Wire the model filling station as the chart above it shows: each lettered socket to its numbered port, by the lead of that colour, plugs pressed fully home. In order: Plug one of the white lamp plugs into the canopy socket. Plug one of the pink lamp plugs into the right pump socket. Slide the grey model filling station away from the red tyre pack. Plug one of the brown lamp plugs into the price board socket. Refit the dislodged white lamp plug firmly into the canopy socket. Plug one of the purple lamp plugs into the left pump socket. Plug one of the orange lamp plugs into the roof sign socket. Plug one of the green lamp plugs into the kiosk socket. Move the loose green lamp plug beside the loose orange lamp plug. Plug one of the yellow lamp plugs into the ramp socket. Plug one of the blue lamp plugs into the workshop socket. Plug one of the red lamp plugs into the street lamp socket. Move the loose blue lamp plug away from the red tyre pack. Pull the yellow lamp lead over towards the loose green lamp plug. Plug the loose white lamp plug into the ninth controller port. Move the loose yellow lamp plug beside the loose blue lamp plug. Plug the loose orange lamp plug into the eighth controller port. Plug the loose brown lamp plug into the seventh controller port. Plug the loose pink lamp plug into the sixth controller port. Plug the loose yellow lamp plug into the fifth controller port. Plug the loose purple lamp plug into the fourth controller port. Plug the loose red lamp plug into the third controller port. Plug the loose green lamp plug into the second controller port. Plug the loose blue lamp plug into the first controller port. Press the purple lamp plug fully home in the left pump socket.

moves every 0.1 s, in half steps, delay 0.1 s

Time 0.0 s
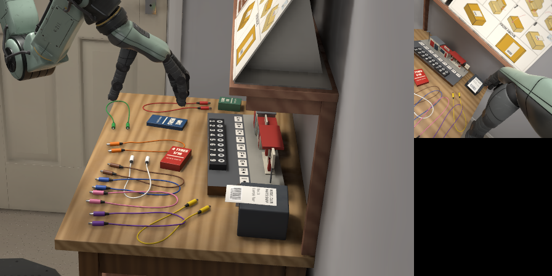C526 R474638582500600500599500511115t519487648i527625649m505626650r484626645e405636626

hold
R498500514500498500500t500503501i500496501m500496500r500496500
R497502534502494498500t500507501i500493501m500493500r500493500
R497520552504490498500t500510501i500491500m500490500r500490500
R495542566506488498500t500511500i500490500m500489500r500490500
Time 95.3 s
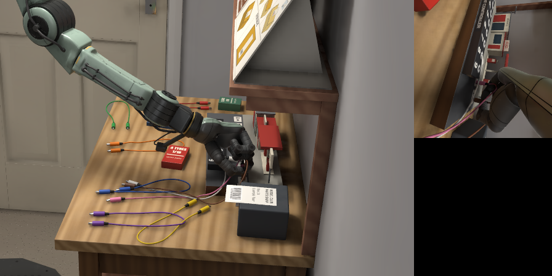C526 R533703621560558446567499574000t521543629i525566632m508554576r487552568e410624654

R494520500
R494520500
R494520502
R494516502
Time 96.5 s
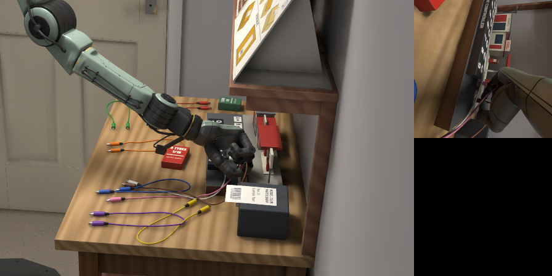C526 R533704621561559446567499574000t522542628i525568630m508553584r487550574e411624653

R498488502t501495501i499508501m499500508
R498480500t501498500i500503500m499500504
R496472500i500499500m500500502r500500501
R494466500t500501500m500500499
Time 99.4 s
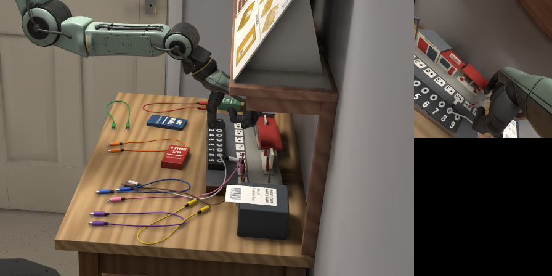C526 R524682637505599491600496501022t522528628i522584630m508553589r487548580e408626658

R494506520518552506500
R492508520516554502500
R490508518514554498500
R490510518512554496500
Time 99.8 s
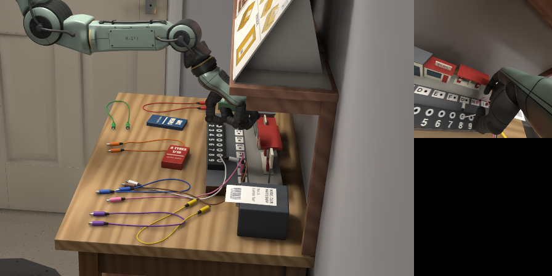C526 R522684643501600506590502456022t522528628i522584630m508553589r487548580e407626663

R492512520510552494500
R492514520508550492500
R494516516506544490500
R496516512504532492500
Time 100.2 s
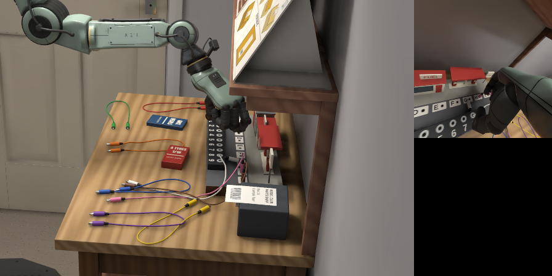C526 R521686646509599510570501428022t522528628i522584630m508553589r487548580e406627665

R498514508502518494500
R500508504500508498500
R500504502500502500500
hold
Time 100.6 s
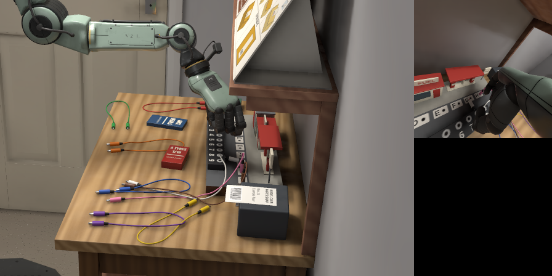C526 R520688648514599510560500420022t522528628i522584630m508553589r487548580e405627667

hold
hold
R500504500
R500518500e500518500
R500532500e500536500
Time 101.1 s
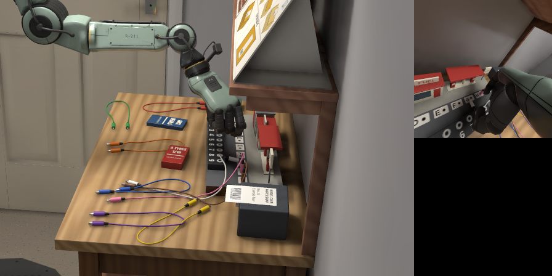C526 R521690648514598510560500420022t522528628i522584630m508553589r487548580e405629667

R500540500e498544500
R500532500e500536500
R500518500e500520500
hold
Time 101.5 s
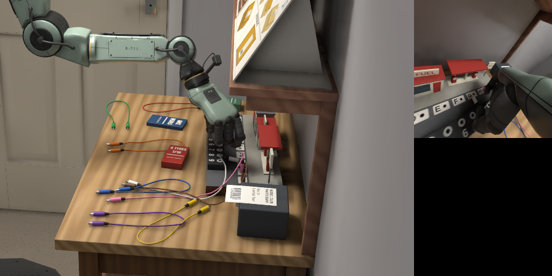C526 R520697648514599510560500420022t522528628i522584630m508553589r487548580e405635667

hold
hold
hold
R500500500500514500500
R498500500500530500500
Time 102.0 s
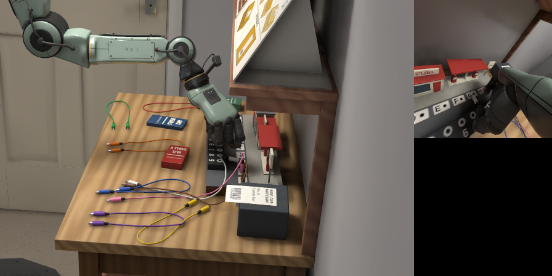C526 R520697648514599510560500420022t522528628i522584630m508553589r487548580e405636667

R498500502500544500500
R500502504500554500500
R502500502500556500500
R500500502500554502500
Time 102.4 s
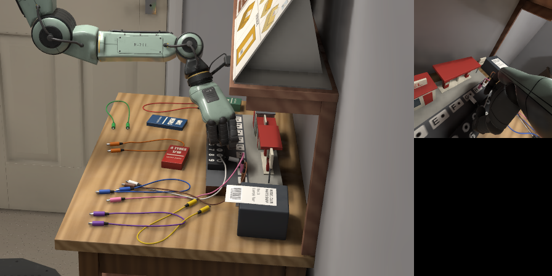C526 R520697648517598506532500405022t522528628i522584630m508553589r487548580e411634670

R500500502500544502500
R500500500498532502500
R498500500500520502500
hold
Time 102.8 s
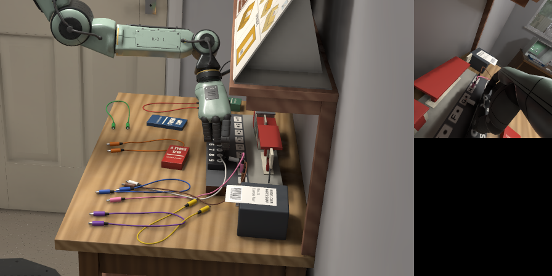C526 R520698648518598500499500400022t522528628i522584630m508553589r487548580e421629672

hold
R500500500
hold
hold
R506516498t500503500i500497500
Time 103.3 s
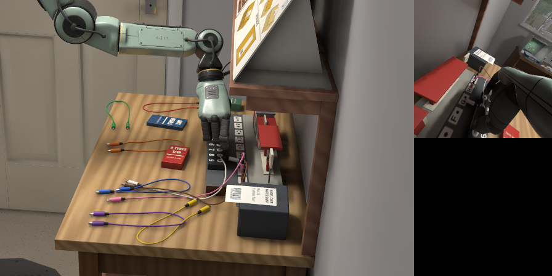C526 R520697648517598500496500400022t522528628i522584630m508553589r487548580e423628672

R514530496t500505500i501495500
R518536494
R516534494t500503500i501495500
R510532496i500495500
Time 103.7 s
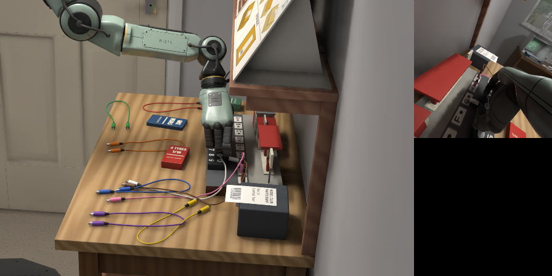C526 R523703647517599500496500400016t522532628i523580630m508553589r487548580e427625672

R504528498t500501500i500495500
R500516500t500502500i500495500
Rt500504500i501495500
Rt500504500i501495500
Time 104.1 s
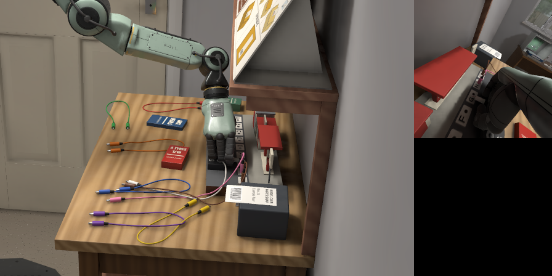C526 R524709647517599500496500400011t522534629i524575631m508552589r487548580e431622672

Rt500504500i501495500
Rt500503500i500495500
Rt500503500i500495500
Rt500503500i500495500
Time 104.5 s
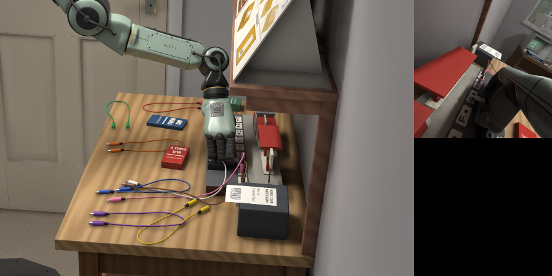C526 R524709647517598500496500400003t522538629i525569631m508552589r487548580e431622672

Rt500504500i501495500
Rt500500499i500499500
Rt500503499i500496498m500500499r500500499
Rt501505498i501495497m500500496r500500496
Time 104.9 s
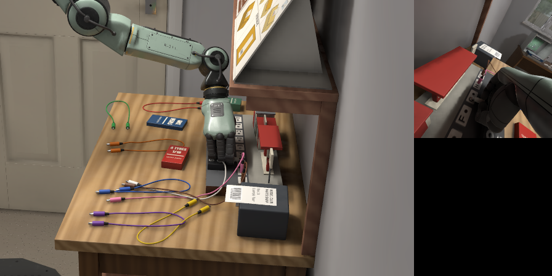C526 R524709647517598500496500400000t522540629i525565632m508552589r487548580e431622672

hold
Rm500500496r500500496
Rt500505498m500500496r500500497
Rr500500497
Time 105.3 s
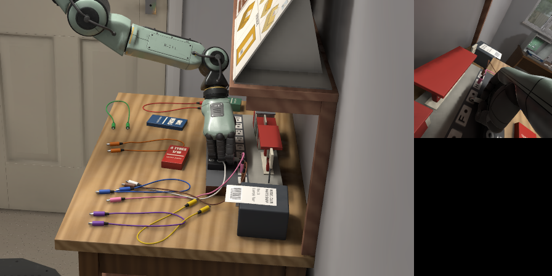C526 R524709647517598500496500400000t522541629i525564631m508553586r487548576e431622672

R500502500498500500500m500500496r500500497
hold
Rm500500496r500501498
Rt501508497i501492496m500500498r500502499
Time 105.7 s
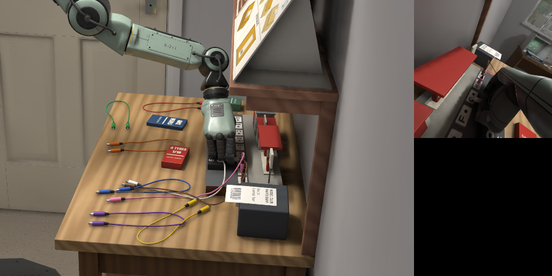C526 R524709647517598499496500400000t522541629i525564631m508553581r487548572e431622673

Rt501509496i501491495
Rt501510496m500500501r500501501
Ri502490494
R500500500t501511495
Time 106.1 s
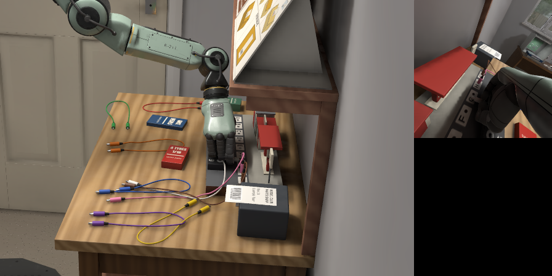C526 R524709647517598499496500400000t522542629i525564631m508553580r487550571e431622673

R500498500i502489494r500500499
R500496500t501509496i502491495m500500498r500501498
R500494500m500500497r500501497
R500492500t501510496
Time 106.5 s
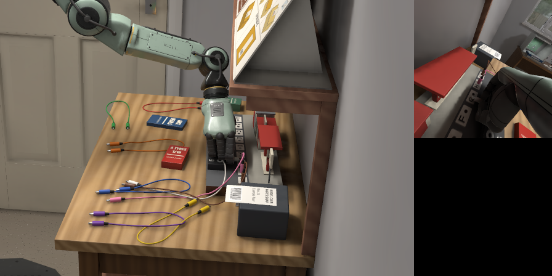C526 R524709647517599499496500400000t522542629i525564631m508553580r487551571e431622673

R500492500m500501498r500500498
R500492500
R500492500
R500492500
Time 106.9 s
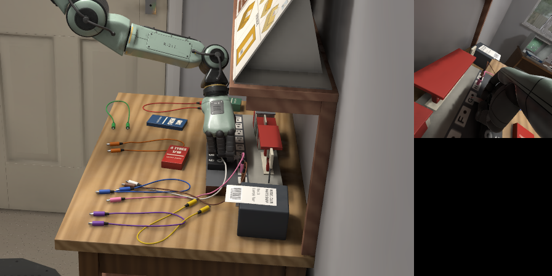C526 R524707647517599499496500400000t522542629i525564632m508554577r487551568e430623673

R498494500
R498496500
hold
hold
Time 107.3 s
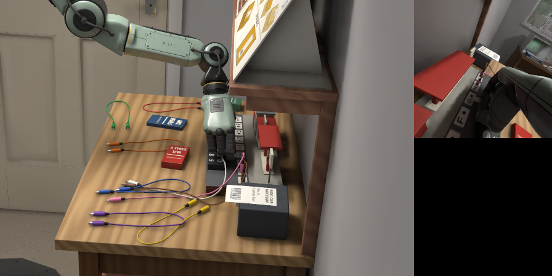C526 R524706647517598499496500400000t522542629i525564632m508554577r487551568e429624673

hold
R500490500t501508496i501492495m500500499r499501499
R500482500500498500500t501507497i501493496
R500480500500488506500t500506497
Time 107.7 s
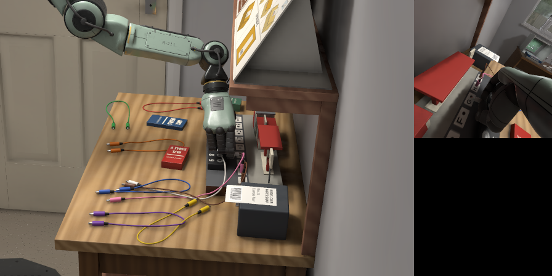C526 R524704647517598499496500400000t522542629i525564632m508554576r486552567e429624672

R500478500500474512500
R500474500498460516500t501505498i501494497
R498472500496450520500r500500501
R494472502494442522500t501506497
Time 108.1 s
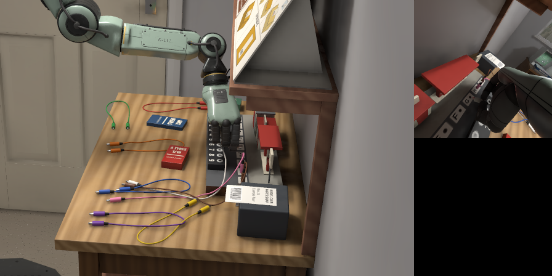C526 R523698647505600501525499403000t522542629i525564632m508554576r486552567e424627671

R492474506492438522500t501507497i501493496
R488480508488438522500i501492495
R486482508484436520500t501509496
R482486512482434518500i502491495
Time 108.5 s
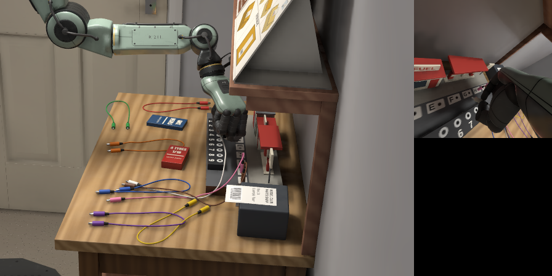C526 R521694648491599492562500422000t522542629i525564632m508554576r486552568e418630670

R480488512478432518500
R480488514476432514500r500500499
R480488514476432510500
R488486512474434508500
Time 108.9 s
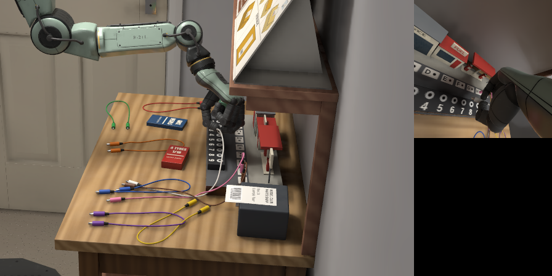C526 R516690650489595470593499464000t523542629i525564632m508554576r486552567e409635670

R500484510474434504500
R508488506476438502500
R512494502476442498500
R514498500478444496500
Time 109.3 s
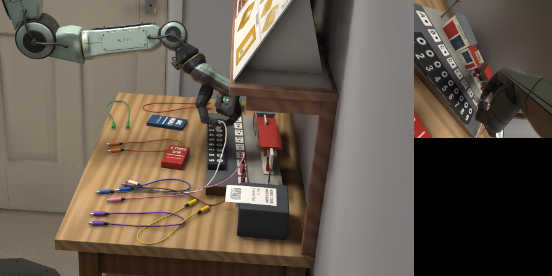C526 R517687651506586450599500512000t523542629i525564632m508554576r486552567e399638669

R514498496482450494500
R512500496484454492500
R510502496486456490500
R510504494488460492500
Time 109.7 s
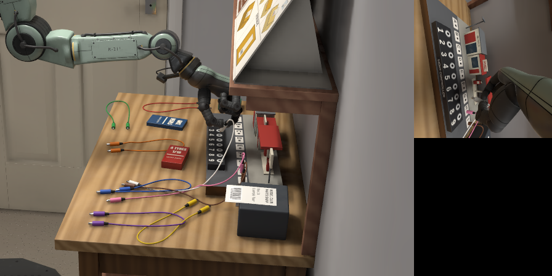C526 R522686650534576445585500552000t523542629i525564632m508554576r486552567e393639667

R512504494488464492500
R512504494490466490500
R512504492490466490500
R512504492492468490500
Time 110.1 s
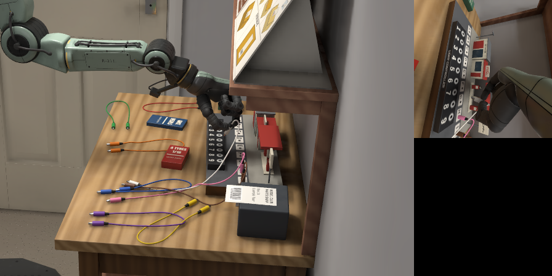C526 R525687649551570449571500571000t523542629i525564632m508554576r486552567e392640666

R512506492492470490500
R516510490492470490500
R518514488494470490500
R524520486496474492500
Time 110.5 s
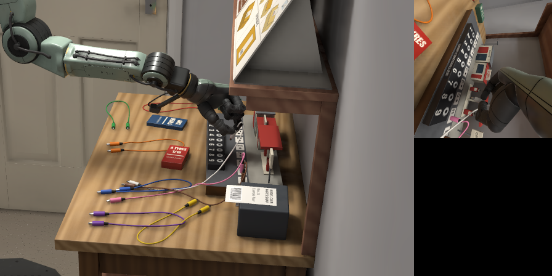C526 R529688648566562459552500585000t523542629i525564632m508554576r486552567e394639663

R530526483496480494500
R528530483498488496500t500506497i501493496
R522532486i500494496
R514524490i501493496
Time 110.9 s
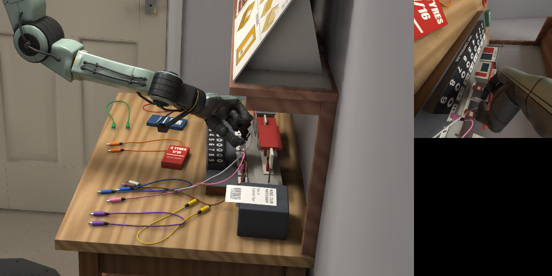C526 R535694644574559467541500591000t522542629i525564632m508554576r486552567e402637659

R506512496i501494496
Rt500505498i501495497r500500501
Rm500499501r501499502
Rm500499502
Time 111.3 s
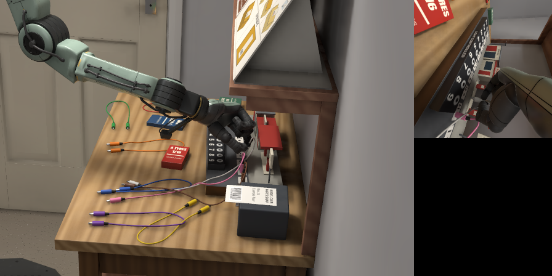C526 R536697643574559467541500591000t522542629i525564632m508554576r486552568e405635658

hold
Rm500500502r500500501
R500508502
R498522504t501504498i501495497m500500502r500499502
R498528504
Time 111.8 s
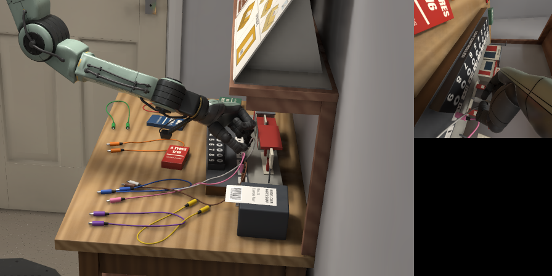C526 R536698644574559467541500591000t522542629i525564632m508553578r487551569e406635658

R500522502m500500502
R500512500i501496498r500500501
R498506500
R496502500m500500501
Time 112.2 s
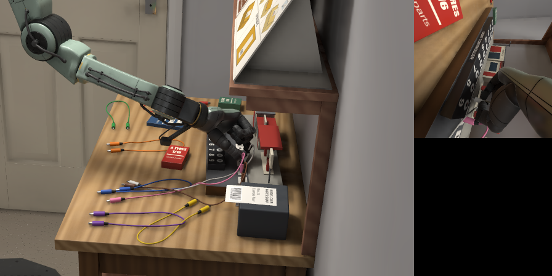C526 R536702644574559467541500591000t522541629i525564632m508553580r487550571e407635657

R494502502
R494502502
R494502502
R494500502
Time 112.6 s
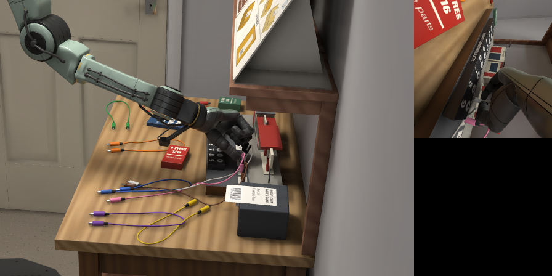C526 R535702644574559467541500591000t522542629i525565632m508553581r487550572e406635658

R492500502i501495497
R492500502m500500499
R496502500t500505498r500500499
Rt500504498
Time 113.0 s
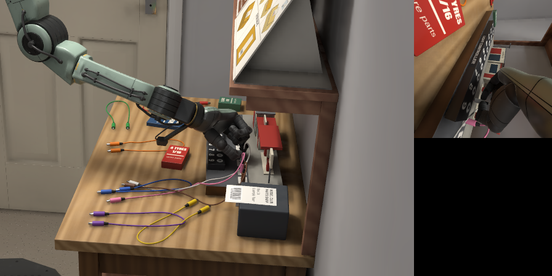C526 R534702645574559467541500591000t522541629i525565632m508553581r487550572e404636658

Rt500503499
Rm500500501r500500501
Rt501507497i501492495
R498502498t502512494i502488492
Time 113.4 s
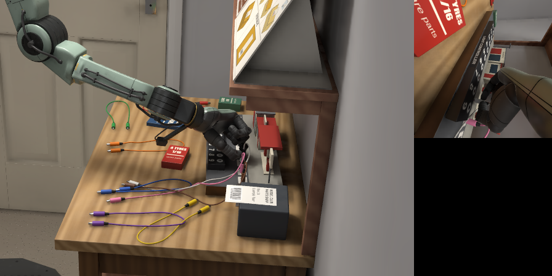C526 R534703645574559467541500591000t522541629i525565632m508553580r487550571e404636658

Rt502514493i503486491m500500498r500500499
R498504498t501512494i502488492m500500497r500501497
Rt501514493i502486491m500500497
R498506498t502516492i502484489m500501497r500501497
